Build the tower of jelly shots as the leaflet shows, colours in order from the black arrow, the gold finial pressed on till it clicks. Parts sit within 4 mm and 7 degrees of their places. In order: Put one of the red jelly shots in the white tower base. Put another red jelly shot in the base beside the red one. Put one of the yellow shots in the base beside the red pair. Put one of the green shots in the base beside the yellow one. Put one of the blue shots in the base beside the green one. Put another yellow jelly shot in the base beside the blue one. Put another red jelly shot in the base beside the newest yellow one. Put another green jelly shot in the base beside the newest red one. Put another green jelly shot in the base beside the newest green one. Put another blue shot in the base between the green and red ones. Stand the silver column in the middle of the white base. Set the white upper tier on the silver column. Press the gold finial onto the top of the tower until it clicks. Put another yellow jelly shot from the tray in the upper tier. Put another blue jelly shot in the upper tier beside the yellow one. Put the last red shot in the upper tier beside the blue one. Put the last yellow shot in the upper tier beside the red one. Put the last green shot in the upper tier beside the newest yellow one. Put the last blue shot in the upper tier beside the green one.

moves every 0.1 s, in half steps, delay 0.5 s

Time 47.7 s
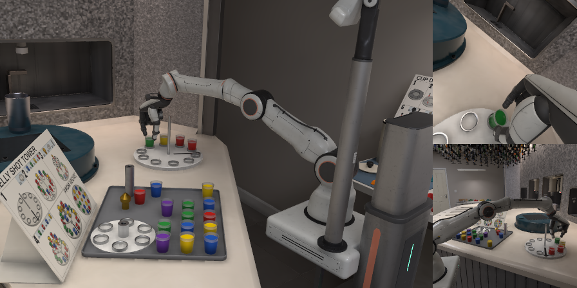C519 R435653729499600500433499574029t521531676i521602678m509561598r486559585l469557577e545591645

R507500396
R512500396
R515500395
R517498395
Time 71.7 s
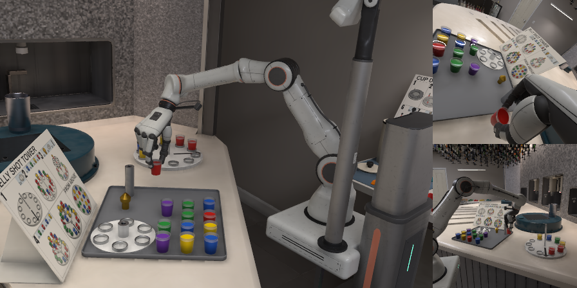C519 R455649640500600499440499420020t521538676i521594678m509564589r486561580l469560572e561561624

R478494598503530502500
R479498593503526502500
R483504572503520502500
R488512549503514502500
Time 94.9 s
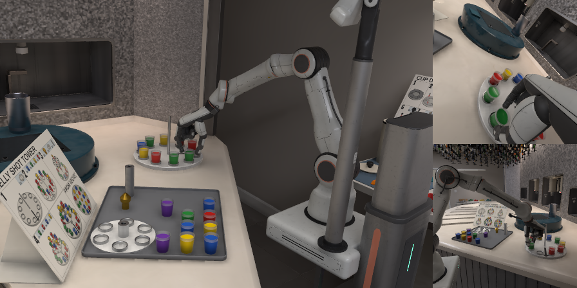C519 R482656694499600500403499522029t521531676i521602678m509563595r486560582l469556575e583550624

R523500396498476499500r500500503
R525502395498476499500r500500503
R526502396497476498500r500500503
R526500396497474498500
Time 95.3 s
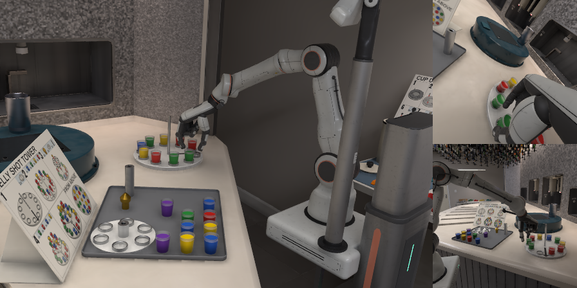C519 R485650679499600501401499511029t521531676i521602678m509562604r486558589l470556583e591546614

R525502395497472501500
R525502395497472501500
R525502395497474498500
R523502396497476498500
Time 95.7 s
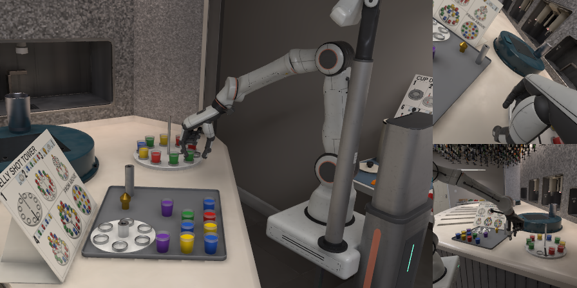C519 R490650656499600502400499494029t521531676i521602678m509561605r486558592l470555584e600543605

R525502395496476500500
R523500396496478500500
R523502396498480499500
R525504397498482499500
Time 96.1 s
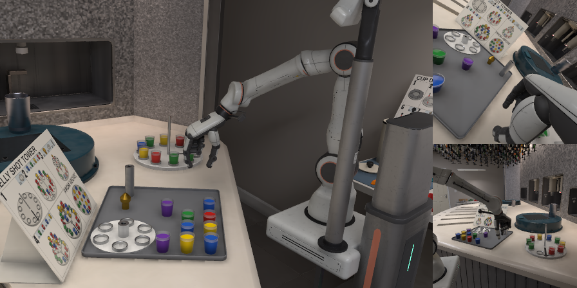C519 R496650633499600502403499474029t521531676i521602678m509561605r486558594l470555584e609543599

R524504404496482500500
R518508424496486500500
R514512445496490500500
R508512469
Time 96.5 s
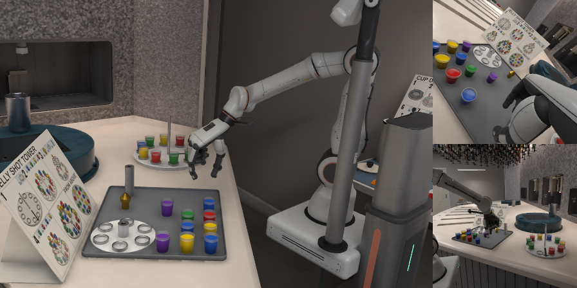C519 R501651610499600501409500458029t521531676i521602678m509561605r486558594l470555584e618543596

R503508492
R502506501
hold
hold
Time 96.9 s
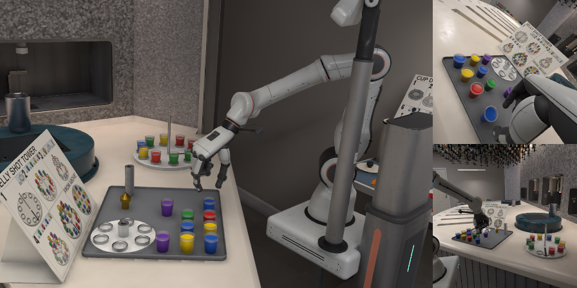C519 R505653591499600501415500448029t521531676i521602678m509561605r486558594l470555584e622544596

hold
hold
hold
R501498503
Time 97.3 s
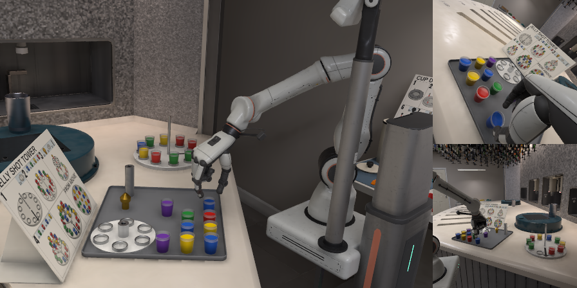C519 R505655589500600500415500447029t521531676i521602678m509561605r486558594l470555584e622544597

hold
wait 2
R502512501
R502526501
R502532501
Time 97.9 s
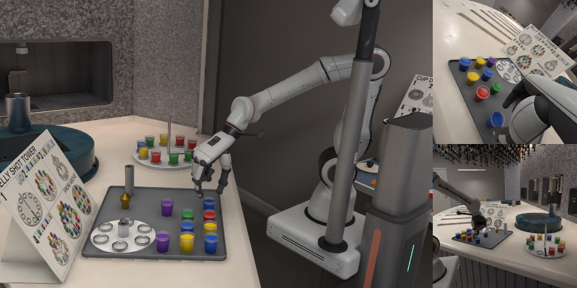C519 R505654589499600500415499447029t521531676i521602678m509561605r486558594l470555584e621543596

R500530500t500502500i500498500
R502522501t500505500i500496500
R502514501
R502506501t500504500i500496500
Rt500503500i500496500
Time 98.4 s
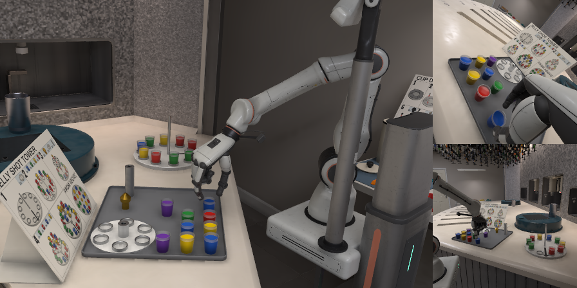C519 R505658589500600500415500447029t521531676i521602678m509561605r486558594l470555584e618543597

Rt500503500i500496500
Rt500504500i500496500
Rt500503499i500497499m499501499r500500499
Rt500507498i501492498m500500496r500500496l500501497
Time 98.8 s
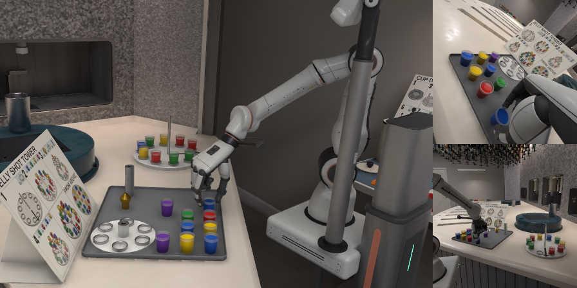C519 R505663589500600500415500447023t522535676i521599678m509561605r486558594l470555584e616543597

Rt501511497i502488497m500499495l501500496
R502496501m500500495r500500496l501501496
R502488501t501511498m500500495r500500496l501501496
R501470506m500500496r499500496
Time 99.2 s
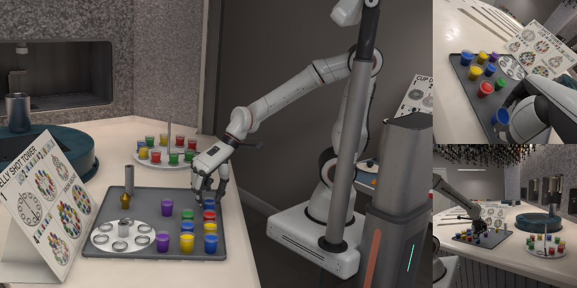C519 R505663589500600500415499447020t522537677i522596678m509562605r486558594l470555584e616543597

R500456512500502500500m500500496r499501496l500501497
R496452536500508500500m500500496r500501496l500501497
R492456564500514500500m500500496r500501496l500501497
R489468588500518500500m500500496r500501496l500501497
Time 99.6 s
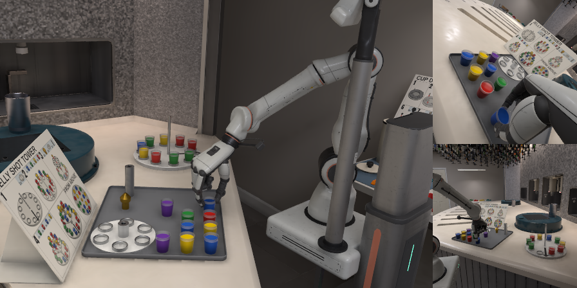C519 R505662589499600500415499447019t522538676i522595678m509562599r486558588l470556579e617543597

R487478603501520498500
R485484609501522498500m500501497r499502498l500501498
R487488610501524498500
R487490610501526498500m500502499r500502499l500501499
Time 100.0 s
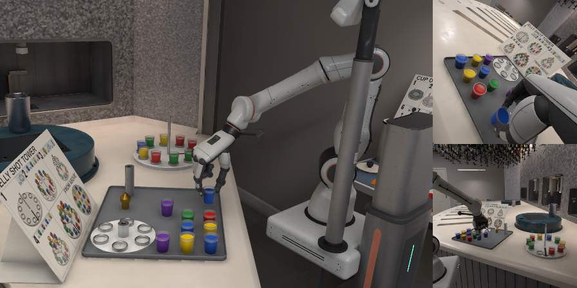C519 R504652597499600500412499452018t522539676i522595678m509562593r486558583l470558575e622544595

R486490607503526499500
R486488607503528499500
R487488610503528499500
R487488610504528500500
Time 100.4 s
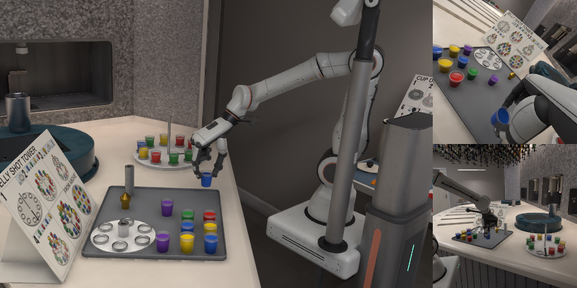C519 R501648619499600499406499467019t522539676i522595678m509562589r485560580l469559572e616543595

R486490607504530500500
R486488607503530499500
R487488610503528499500
R488488608504526500500
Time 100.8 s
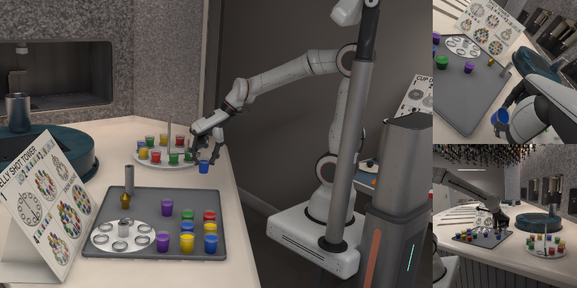C519 R498646643499600498401499487020t522539676i522595678m509564589r486561580l469559572e608543599

R486488607504524500500
R486490607503524499500
R486492607503522499500
R486492607503520502500
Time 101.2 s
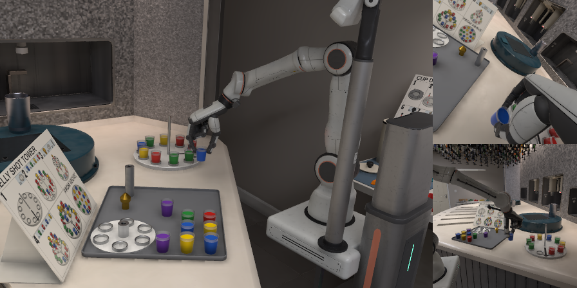C519 R494643667499600498400500508020t522539676i522595678m509564589r486561580l469559572e600543606

R488496604503520502500
R489512592504518500500
R490528575504512500500
R496540543503508502500
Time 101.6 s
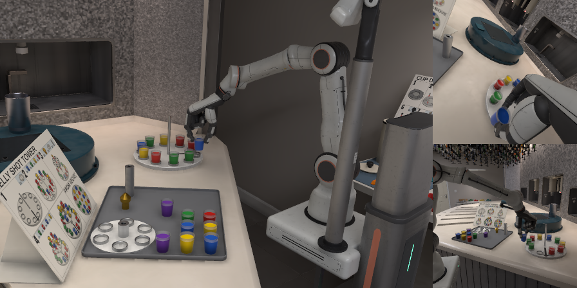C519 R491641690500600499403500526020t522539676i522595678m509564589r486561580l469559572e592546616

R499544516
R501534503
R500518500
R501506498t502511498
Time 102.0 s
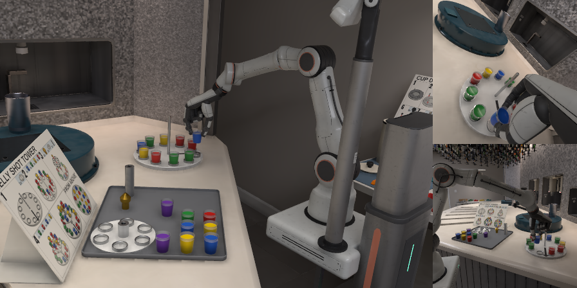C519 R488644710500600499407500537020t522539676i522595678m509564589r486561580l469560572e585551628

hold
hold
hold
hold
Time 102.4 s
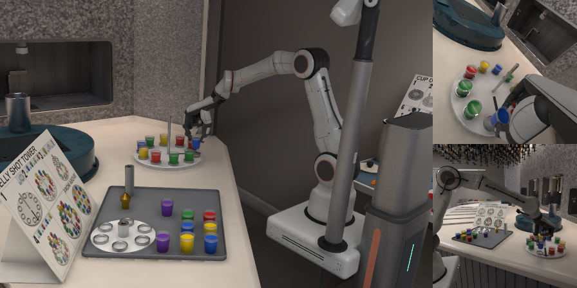C519 R488651713499600500408499539020t522539676i522595678m509564589r486561580l469560572e583553630

hold
R504498498
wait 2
R501496498
hold
R501500498
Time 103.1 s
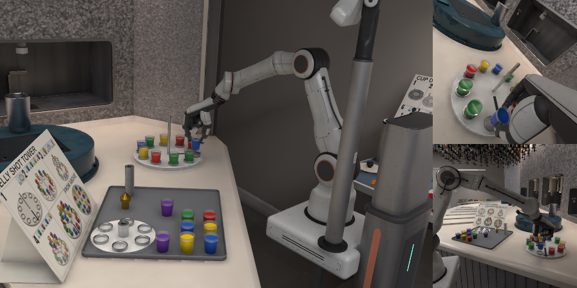C519 R488651713499600500408499539020t522539676i522595678m509564589r486561580l469560572e583552630

R503512499
R504524500
R504528500
R503526499
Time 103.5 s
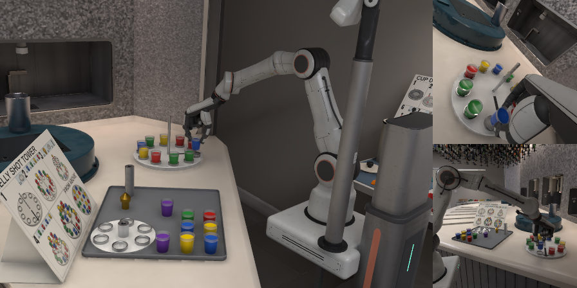C519 R488651712499600500408499539020t522539676i522595678m509564589r486561580l469560572e583552630

R501520498
R501516498t501508498i500492498
R503510499t500503499i500497499
R503504499t500499500i500501500
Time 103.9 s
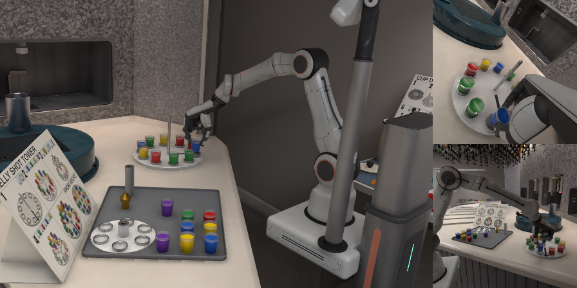C519 R488656713499600500408499539020t522539676i522595678m509564589r486561580l469559572e582553631

Rt500499500i501501500
Rt500498500i500502500
R501494498t500498500i500502500
R501488498t500495500i500504500m500499502r500499502l500499502
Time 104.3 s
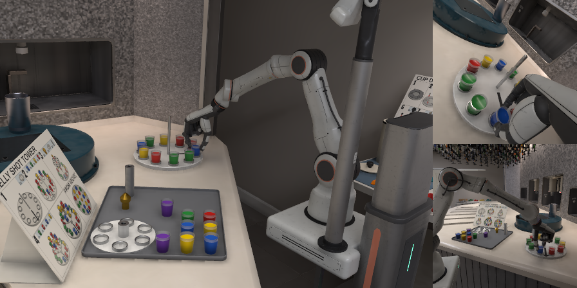C519 R488660713499600500408499539020t522538676i522595678m509564589r486561580l469560572e581554632

R503472499m500499508r500498506
R502456497t499496500m500497510r500498505l501497507
R496442488500498500500i499501500m500499510r500498509l501499504
R489438476m500500507l501498507
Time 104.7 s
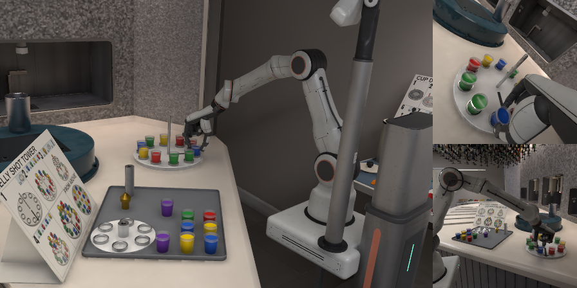C519 R488660713499600500408499539024t522536676i522598678m509564589r486561580l469560572e581554632

R477454454499494497500m500501505r500499507l501499506
R465468432501490498500r500500503l501499505
R459480419500490500500r500500502
R457482415499488502500
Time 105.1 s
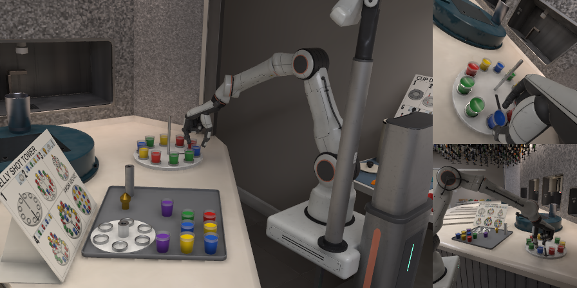C519 R487651711499600500408499538029t522531676i522601678m509561600r486558587l469557578e583552629

R459486419498488499500l500500501
R462484426498490499500
R471488441499494502500
R479490455499496502500
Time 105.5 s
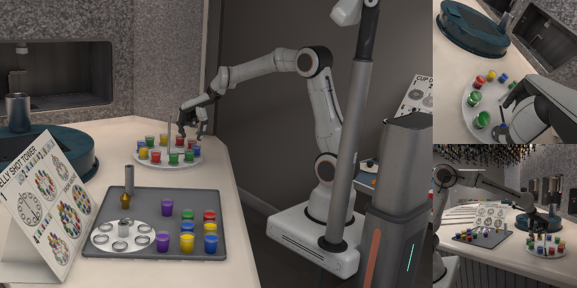C519 R480643698499600501406499533030t521531676i521602678m509562605r486557593l470556584e584550623

R488494474
R496496488m499500501
hold
hold
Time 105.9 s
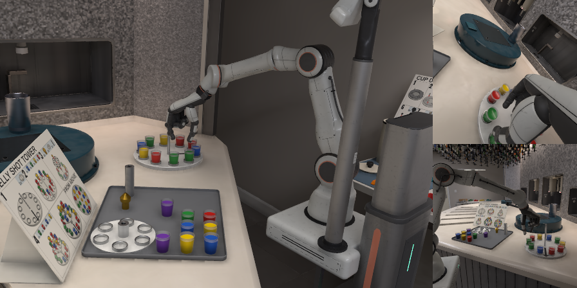C519 R472641682500600501403500526030t521531676i521602678m509562605r486557594l470556585e584548618

hold
Rt500499501i500503501m500500501
Rt500489502i501511502m499501516
Rt500474502i504528502m498513544
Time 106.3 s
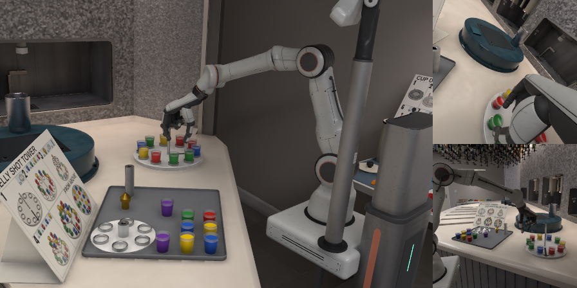C519 R470640678500600501403500525030t521531676i521602678m509562605r486557594l470556585e584548617

Rt500466500i509537499m498554565
Rt500467497i510531497m498582551
Rt500479496m503570523
Ri504506499m503531502
Rm502510499
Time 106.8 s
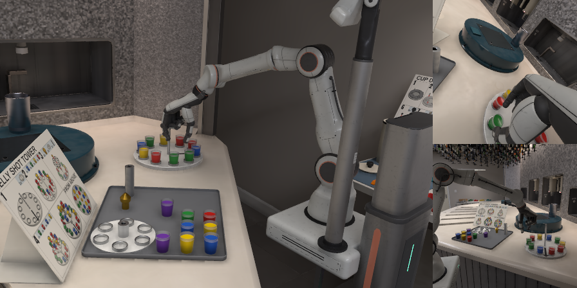C519 R470640678500600500403499525041t521524678i522611680m508561617r486557594l470556585e584548617

hold
hold
Ri500502499
hold
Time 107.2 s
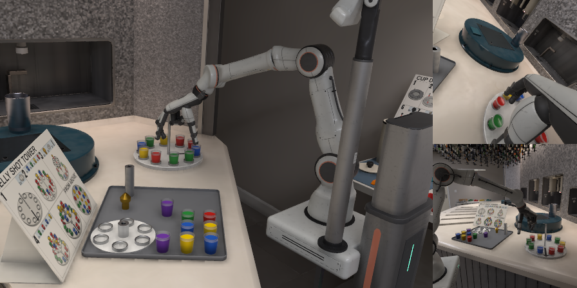C519 R470640678500600500403500525136t521486676i533647677m508644678r486557594l470556585e584548617

hold
R502498497500498500500t500511502i500498500m500494501
R500496493t500517501i500493499m500489500
R495496485t500516501i500494499m500488500
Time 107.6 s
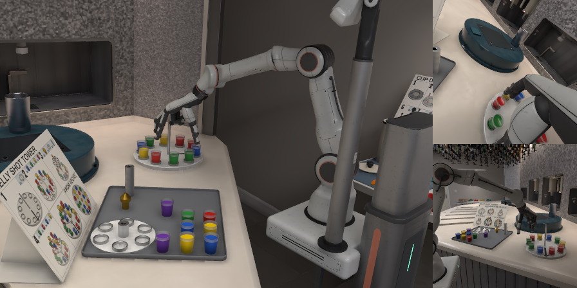C519 R470640678500600500403499525136t521485675i534646678m509649678r486557594l470556585e584548617

R489496476500498500500t500512500i500496498m500489500
R481496462500494500500t500512500i500494499m500488500
R474494448499494502500t500513500i500489500m500488500
R469494437499492502500t500512500i500488500m500488500
